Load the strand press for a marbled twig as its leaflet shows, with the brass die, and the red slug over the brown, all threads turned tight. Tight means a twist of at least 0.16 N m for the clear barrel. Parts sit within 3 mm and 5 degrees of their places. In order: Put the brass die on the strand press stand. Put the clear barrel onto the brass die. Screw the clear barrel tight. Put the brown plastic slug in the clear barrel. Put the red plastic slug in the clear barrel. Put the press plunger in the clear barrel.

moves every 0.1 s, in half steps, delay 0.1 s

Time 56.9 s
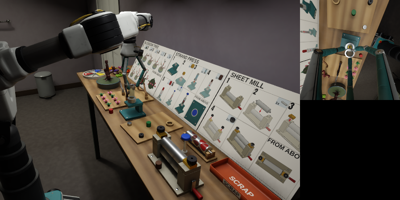C526 R479595490500600500404500473042t500473700i524514700m477514700e467522401

R497498502500354500500
R497498502500356500500
R498498501499356498500
R497498502499356498500
R496498501500354500500e503516498
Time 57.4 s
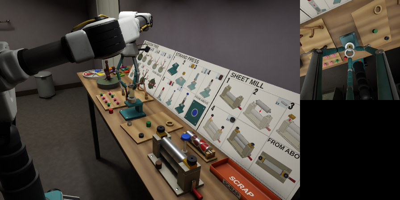C526 R478595490500600500479500402042t500473700i524514700m477514700e469527402

R497498499500354500500
R498496501500356500500
R497498502500356500500
R497498502500356500500
R497498502500354500500
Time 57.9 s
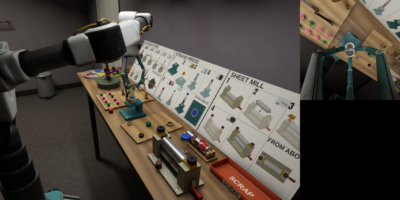C526 R478595490500600500563500422042t500473700i524514700m477514700e469529402

R497498499500354500500
R497498499500354500500e503510501
R498498501499356498500
R497498502500356500500
R497498502500356500500
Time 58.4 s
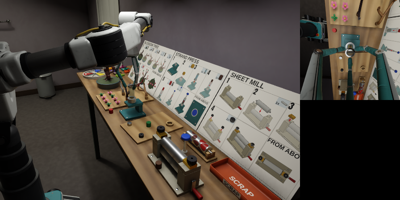C526 R479595490500600500599500510042t500473700i524514700m477514700e470532402

R496498501500356500500
R498498501500356500500
R497498499499362498500
R498498501499398498500
hold
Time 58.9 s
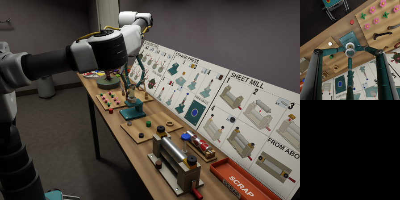C526 R478595490500600500542500591042t500473700i524514700m477514700e470535402

hold
R497498502500492500500
hold
hold
hold
R497498499500502500500t500503500i497498500m502498500
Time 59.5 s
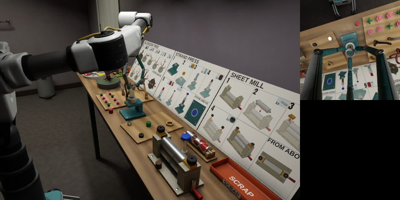C526 R478595490500600500532500595042t500473700i524514700m477514700e470535402

R497498499500506500500t500505500i495497500m504497500
R497498499500516500500t500505500
R497498502500530500500t500505500i495497500m504498500
R497498502500564500500t500505500i499499500m505498500e498490501
R497498502500600500500t500501500m501500500
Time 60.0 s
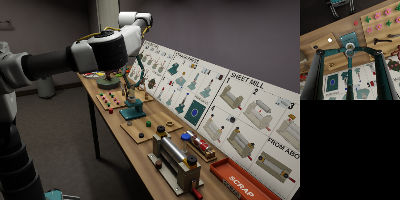C526 R478595490500600500542500591032t500479700i520511700m480511700e470535402

R498498501500626500500t500507498i489495497m509494497
R497498502500638500500t500513495i481491493m514489494
R498498501500642500500t500514495i480491493m516488493
R498498501500644500500m515489494
R497496499500646500500i482491494
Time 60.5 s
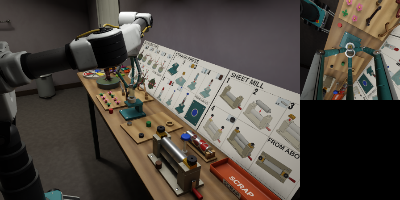C526 R478596490500600500598500519028t500480699i518510699m483510699e470533402

R497496499500646500500e498488497
R497496499500646500500t500514496i481491493m516489494
R497496499499644498500t500516495i478489492m519487493
R497496499499644498500t500518494i476488491m521486492
R497496499499644498500t500519494i475488490m522486491e496484498
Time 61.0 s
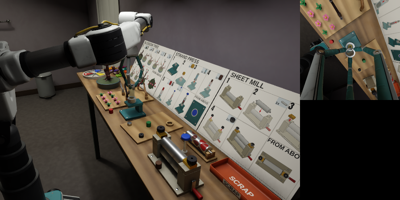C526 R478596490500600500576500435028t500480699i518510699m483510699e470530402

R497496499500646500500
R497496499500646500500
R499496498500646500500
R497496499500646500500
R497496499500644500500e494480499
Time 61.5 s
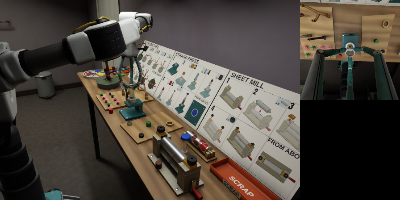C526 R478596490500600500487500401027t500480699i518510699m483510699e469528402

R497496499499644498500
R496496498499644498500
R496498498499646498500
R497496499500646500500
R497496499500646500500
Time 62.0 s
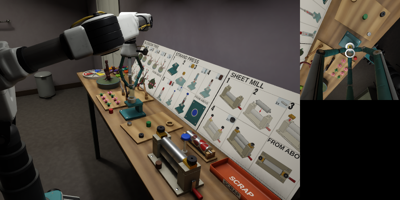C526 R479596490500600500410500456027t500481699i517510699m482510699e468524401

R496496501500644500500i477487491m523485491
R496496501500644500500e492478503
R496496501500644500500t500513496i484491494m516489494
R496496501500646500500
R497496499500646500500
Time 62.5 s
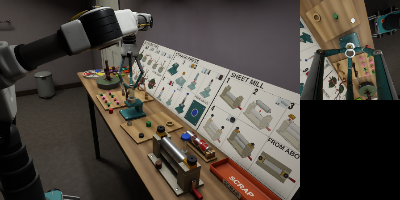C526 R479596490500600500414500551028t500480699i517510699m482510699e466520402

R497496499500646500500
R496496501500644500500
R496496501500638500500
R497496499500600500500
R497496499500558500500
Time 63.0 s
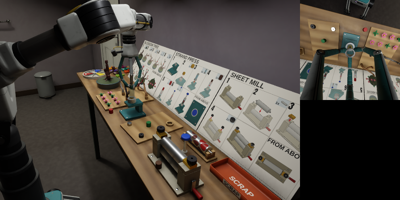C526 R478596490500600500493500600028t500481699i518510699m482510699e465515402

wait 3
Ri484490494
Rt500509497i488492496m512492495
Rt500503499i496497499m504497499
R497496502500496500500t500499500i500501500m499500500
R497496502500486500500t500499500i501501500m499500500
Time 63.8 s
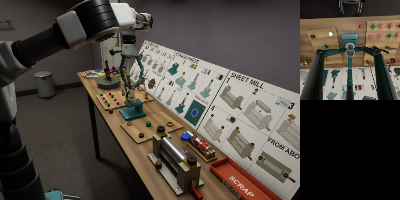C526 R478596490500600500510500600029t500480699i518511699m482510699e464514402

R497498502500470500500t500498500i501501500m498501500
R497498499499434498500t500498500i502501500m498501500e503508498
R497498499499400498500t500495500i504502500m496503500
R496498501500374500500
R497498502500362500500
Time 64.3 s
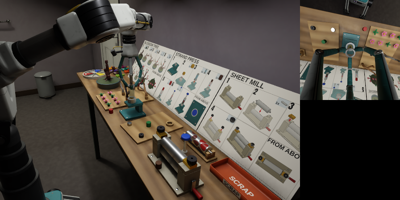C526 R479596490500600500481500598036t500476699i521513700m478512700e465515402

R498500501500358500500
R498498501500356500500t500499501
R497498502499354498500
R497498502499354498500t500499500
R497498502499354498500e506518498
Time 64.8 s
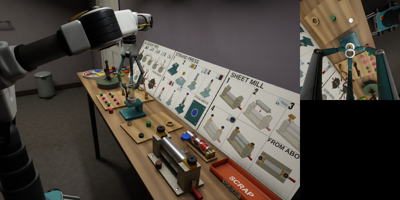C526 R478596490500600500408500540042t500473700i523514700m476514700e467520401

R497498502500356500500
R497498499500356500500
R497498499500356500500
R498498501500356500500
R498496501499354498500
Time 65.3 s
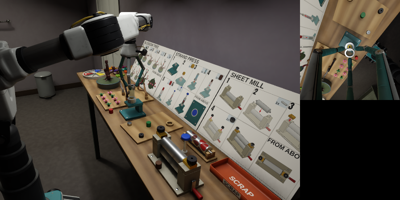C526 R478596490500600500416500446042t500472699i523514700m476514700e468524401

R496498501499354498500
R497498502500354500500
R496498501500356500500e504514499
R497498502500356500500
R498498501500356500500
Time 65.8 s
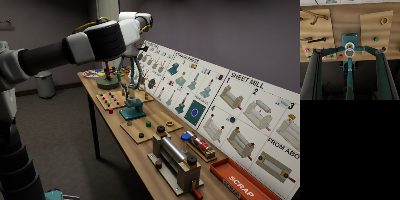C526 R478596490500600500500500400042t500472699i523514700m476514700e469528402

R498498501500356500500
R498498501500354500500
R496498501500354500500
R496498501500354500500
R497498502500356500500e502510503
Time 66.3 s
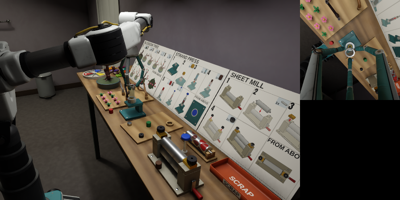C526 R478596490500600500584500445042t500472699i523514700m476514700e470531402

R498498501500356500500
R498496501500356500500
R496498501500356500500
R497498499500354500500
R497498502499354498500
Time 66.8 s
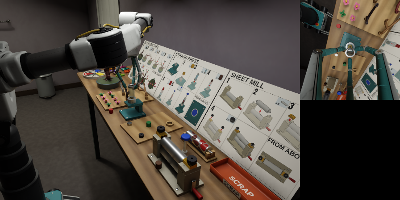C526 R478596490500600500588500548042t500472699i523514700m476514700e470534402

R497498502499362498500
R497498502500400500500
R497498499500442500500
R498498501
hold
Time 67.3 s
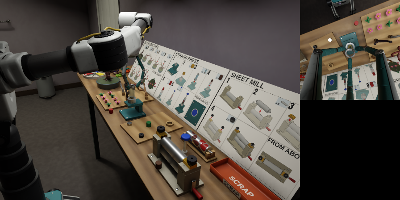C526 R478596490500600500533500594042t500472699i523514700m476514700e471535402

hold
hold
R497498502500502500500t500502500i497498500m503499500
R496498501500506500500t500505500i495497500m505498500
R496498501500516500500m505497500
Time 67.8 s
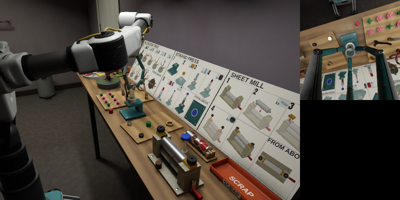C526 R478596490500600500532500595040t500473699i522513700m477513700e470535402

R497498499500530500500t500504500i495497500m504497500
R498498501499564498500t500504500i499499500m505497500e498490501
R498498501499600498500t500504500m500499499
R498498501500626500500t500504500
R497498499500638500500t500504499i491496498m506495498
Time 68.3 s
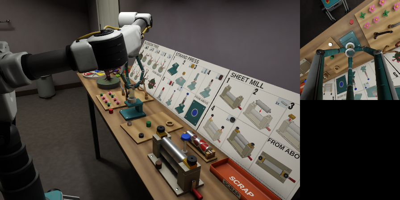C526 R478596490500600500572500570031t500479700i520510700m481511699e470534402

R498498501500644500500t500511496i481491494m517490495
R498498501500644500500t500513495i478489492m519489494
R497498502500646500500i479490492m517490494e497484495
R497498502502646499500
R498496501500646500500m517491494
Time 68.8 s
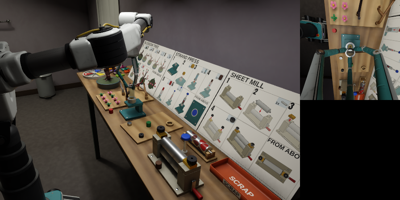C526 R478596490500600500599500489028t500480699i519509700m483510699e470532402

R498496501500644500500t500513496i479490493m518491494
R498498501500644500500
R497498499499646498500t500515496i477490492m520490493
R497498499499646498500t500517494i475488490m523488491
R497498499499646498500t500519494i473487490m524487491
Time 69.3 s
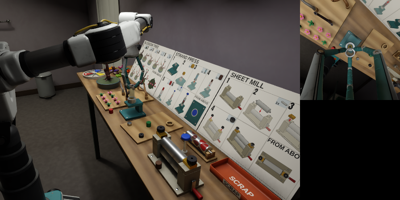C526 R478596490500600500545500411028t500480699i519509700m483509699e469530402

R497496499500646500500
R499496498502644499500m524487490e495482496
R499498498500644500500t500518494
R497496499500644500500
R497498499500646500500
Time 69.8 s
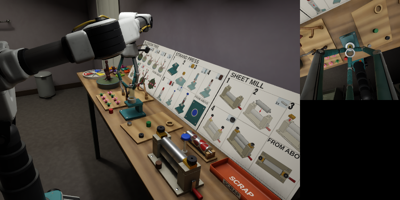C526 R478596490500600500442500418027t500480699i518509700m482509699e468526401

R497496499499646498500
R496498498499646498500
R497498499499646498500i475486490m526488490e493478500
R497498499500646500500
R496496498500646500500
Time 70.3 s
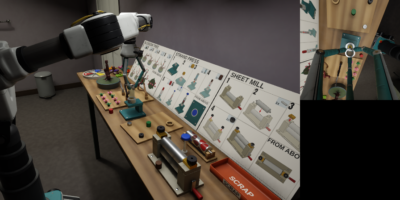C526 R479596490500600500400500494027t500480699i518509700m482510699e468523402

R496498498500644500500
R496496498500644500500
R496498498500644500500
R494496499500646500500e491476504
R496496501500646500500
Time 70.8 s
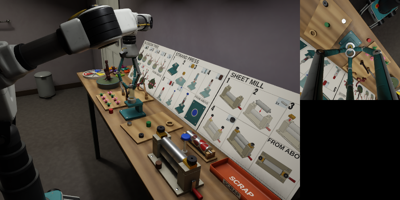C526 R479596490500600500440500580027t500481698i519509700m483510699e466519401

R496496501500638500500
R496496501500600500500
R496496501500558500500
hold
hold
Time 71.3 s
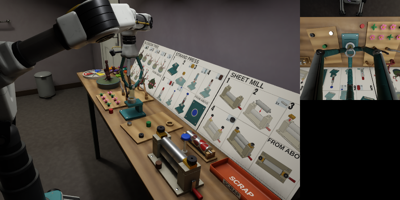C526 R479596490500600500508500600027t500481698i519509700m483511699e464515402

R496496501
Ri473488490m524486490
Rt500513496i480491493m519489493
R496496501500498500500t500504499i493497498m507496498
R496496501500494500500t500499500i501500500m500501500
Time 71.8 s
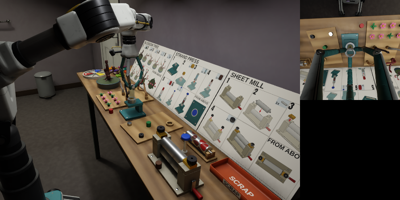C526 R479596490500600500510500599028t500480698i519510700m482510699e464514402

R496496501500486500500t500499500i501500500m499501500
R496498501500470500500t500498500i502500500m499501500
R497498502499436498500t500498500i502500500m499501500
R498498501499402498500t500495500i505503500m497503500
R498498501498378501500m496503500
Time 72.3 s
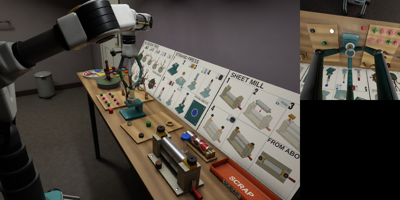C526 R478596490500600500489500599034t500477699i521510700m480512700e465515402

R498500501498366501500i502503500m497502500e510526500
R498498501500360500500t500498501
R496498501500358500500i499500499
R496498501500358500500
R496498501499358498500
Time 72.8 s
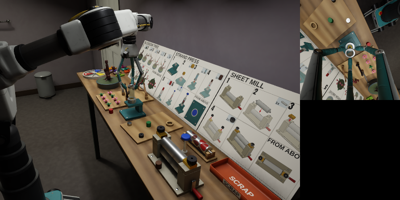C526 R478596490500600500409500542042t500472700i524513699m476514700e467521402

R498498501499360498500
R497498502500358500500e506518501
R498498501500358500500
R497498502500358500500
R498498501500358500500
